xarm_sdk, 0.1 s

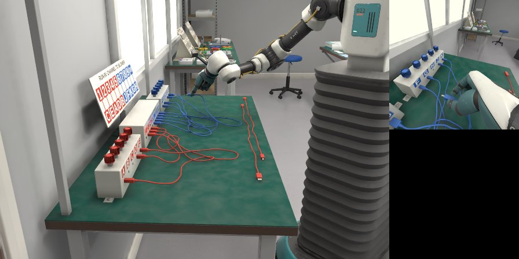R 333 -617 112, 37 -37 -85, -70 -71 0, 1, tips 16 35 125, 16 57 126, 7 45 63, -10 43 56, -22 42 51. Base. Camera 1342 544 507, -62 -70 -35, -75 66 -1
arm.set_servo_cartesian([333.1, -616.8, 112.0, 179.8, -31.3, -44.7])
arm.set_gripper_position(9)
arm.move_thumb(16.2, 34.9, 124.6)
arm.move_index(15.8, 56.9, 126.0)
arm.move_middle(6.7, 44.9, 62.8)
arm.move_ring(-9.9, 42.7, 56.0)
arm.move_little(-21.9, 42.0, 51.0)
base.move(0.0, 0.0, 0.0)

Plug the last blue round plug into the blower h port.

arm.set_servo_cartesian([333.2, -615.6, 112.9, 179.7, -31.4, -44.7])
arm.set_gripper_position(2)
arm.move_thumb(17.0, 46.9, 120.8)
arm.move_index(17.9, 44.8, 121.9)
arm.move_middle(6.6, 44.6, 62.8)
arm.move_ring(-10.3, 42.2, 55.9)
arm.move_little(-21.5, 42.0, 51.1)
base.move(-4.1, -34.3, 0.0)
